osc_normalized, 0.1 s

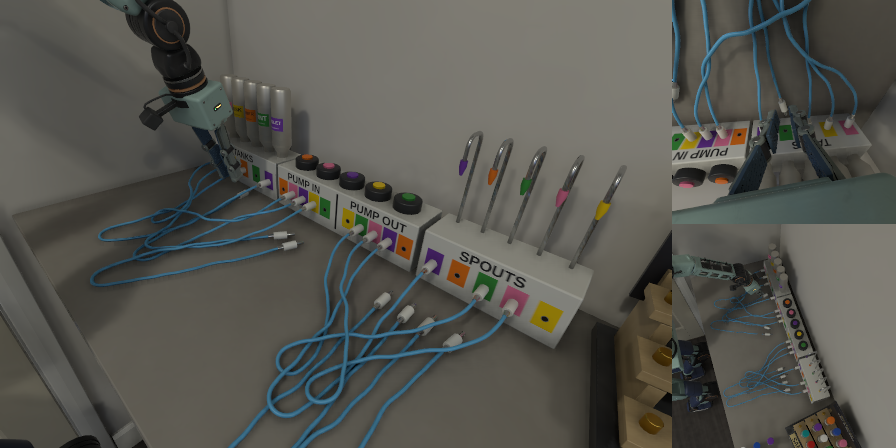R 566 178 946, 35 10 -93, -25 97 0, 19. Base. Camera 220 -419 1227, 65 56 -52, 68 -74 6

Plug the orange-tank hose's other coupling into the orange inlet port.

[0.011, -0.005, -0.030, 0.000, 0.000, 0.000, 0.72, 0.000, 0.000, 0.000]
